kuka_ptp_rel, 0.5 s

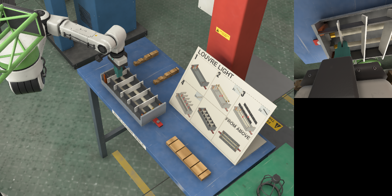R joints -33 86 96 131 97 89 113, 714 -170 890, 0 0 -100, -52 -85 0, 2. Torso joints 359. Base. Camera -341 -747 2061, 61 25 -75, 37 -93 -1

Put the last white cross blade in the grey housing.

PTP_REL {A1 0.07, A2 -0.12, A3 0.29, A4 -0.18, A5 0.14, A6 -0.14, A7 0.12}
GRIP(42.1)
